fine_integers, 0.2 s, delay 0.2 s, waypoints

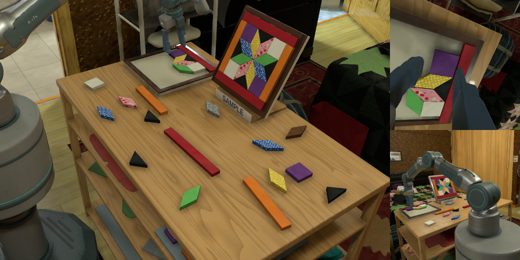R 809 -77 68, 23 -5 -97, 94 -24 23, 58. Base. Camera -348 -1160 840, 60 52 -61, 66 -75 2
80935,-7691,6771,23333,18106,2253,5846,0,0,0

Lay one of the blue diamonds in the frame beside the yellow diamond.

71788,-9795,8486,22277,19606,2322,4691,12,69,1
